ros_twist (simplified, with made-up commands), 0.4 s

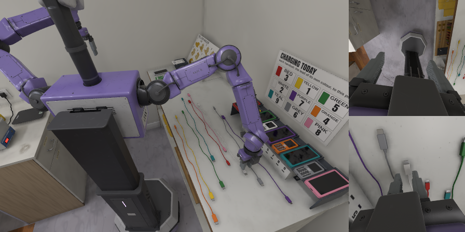R -56 -628 53, 0 0 -100, -32 95 0, 25. L 388 173 488, 0 0 -100, 0 -100 0, 94. Base. Camera -519 -354 828, 73 7 -67, 2 -100 -9

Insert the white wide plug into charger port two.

right_twist: {linear: {x: 0.000, y: 0.002, z: -0.075}, angular: {x: 0.00, y: 0.00, z: 0.00}}
right_gripper: {position: 0.025}
left_twist: {linear: {x: 0.000, y: 0.000, z: 0.000}, angular: {x: 0.00, y: 0.00, z: 0.00}}
left_gripper: {position: 0.094}
cmd_vel: {linear: {x: 0.000, y: 0.000}, angular: {z: 0.000}}
